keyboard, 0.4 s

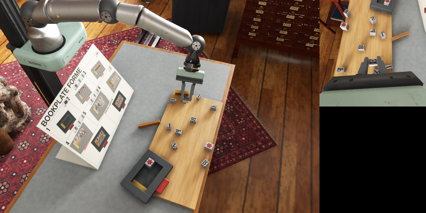R 92 835 664, -15 83 -54, -98 -4 20, 25. Base. Camera 927, -2 80 59, 100 3 0

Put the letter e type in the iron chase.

> a55 f8 s8 k9 e20 j1 x5
